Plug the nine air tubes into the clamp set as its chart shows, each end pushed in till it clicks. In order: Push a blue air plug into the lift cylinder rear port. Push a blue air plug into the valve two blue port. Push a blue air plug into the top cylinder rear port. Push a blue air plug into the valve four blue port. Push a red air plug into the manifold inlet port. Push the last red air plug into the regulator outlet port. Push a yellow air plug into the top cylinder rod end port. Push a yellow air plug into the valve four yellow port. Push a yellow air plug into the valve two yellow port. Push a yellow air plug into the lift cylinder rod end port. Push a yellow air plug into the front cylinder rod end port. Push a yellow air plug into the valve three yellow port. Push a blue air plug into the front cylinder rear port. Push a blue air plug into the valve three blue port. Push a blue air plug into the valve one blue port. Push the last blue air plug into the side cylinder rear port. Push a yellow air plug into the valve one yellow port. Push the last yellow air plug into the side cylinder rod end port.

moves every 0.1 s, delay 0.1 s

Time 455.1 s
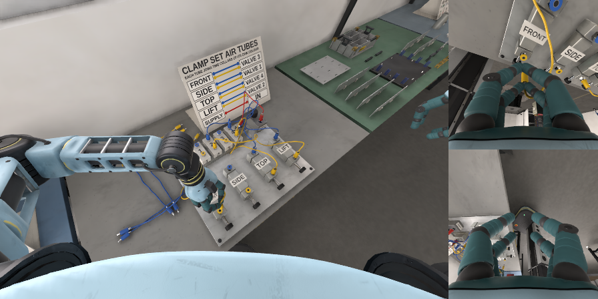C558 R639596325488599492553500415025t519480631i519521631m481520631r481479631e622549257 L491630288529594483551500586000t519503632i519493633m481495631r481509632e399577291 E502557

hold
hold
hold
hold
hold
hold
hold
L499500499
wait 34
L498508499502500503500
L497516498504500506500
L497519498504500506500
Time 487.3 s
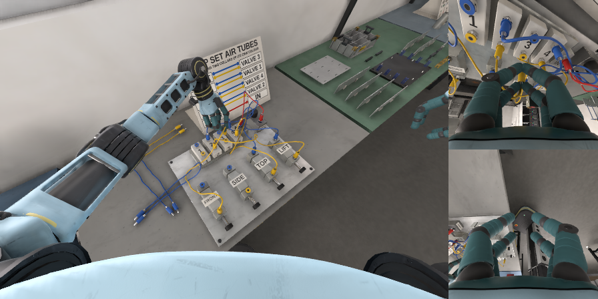C558 R639596325488599492553500415025t519480631i519521631m481520631r481479631e622549256 L497631358536591478551500586000t519504632i519494633m481489632r481504632e442584302 E502557

hold
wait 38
L500507499497500499500
L502514500495500498500
L502518500
L501517499
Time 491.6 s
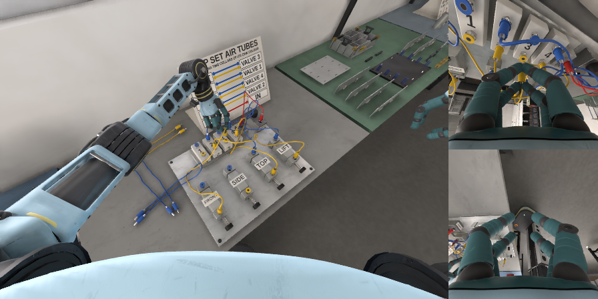C558 R639596325488599492553500415025t519480631i519521631m481520631r481479631e622549256 L498634359537589475551503586000t519504632i519494633m481489632r481504632e444583302 E502557

L499513498
L499510498
L498508498
L499507498
L499505498
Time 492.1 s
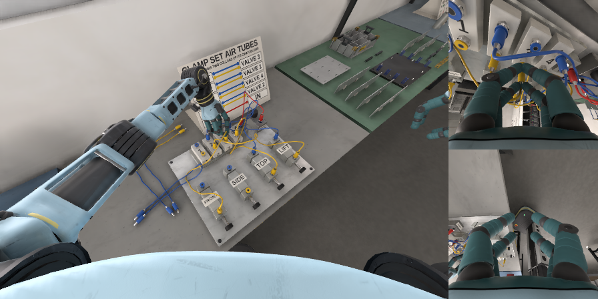C558 R639596325488599492553500415025t519480631i519521631m481520631r481479631e622549256 L498639359538589474551503586000t519504632i519494633m481489632r481504632e447582302 E502557

hold
hold
Lr500479488
hold
hold
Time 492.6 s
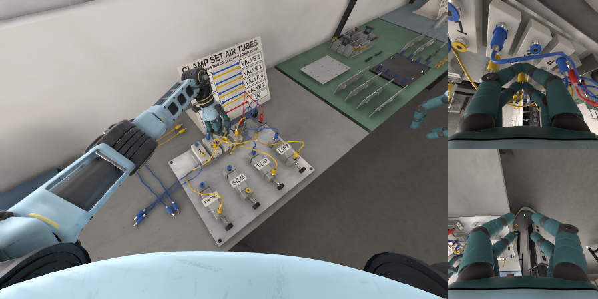C558 R639596325488599492553500415025t519480631i519521631m481520631r481479631e622549256 L499640359538589474551503586000t519504632i519494633m481489632r481504632e448582302 E502557

hold
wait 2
L498506498t500483490i500528483m500527485r500474484
L498511498t500475483i500539470m500538473r500463471
L498515498t500471478i500543462m500543465r500459463
L499516498t500471478m500543465r500459463
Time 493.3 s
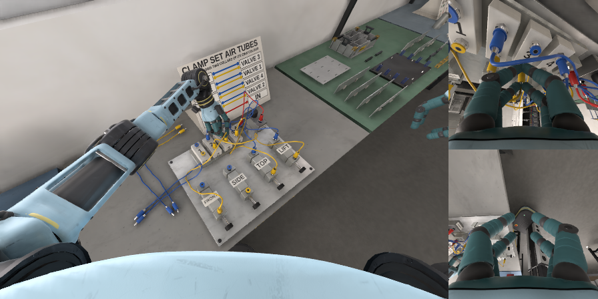C558 R639596325488599492553500415025t519480631i519521631m481520631r481479631e622549256 L498641359538589474551503586000t519503631i519494632m481489632r481504631e449581303 E502557

L499515498500500501500
L498510498t500472479i500544461
L498505498
L498500498t500472480i500543462m500541467r500461465
L498499498t500481487i500534474m500532478r500471477
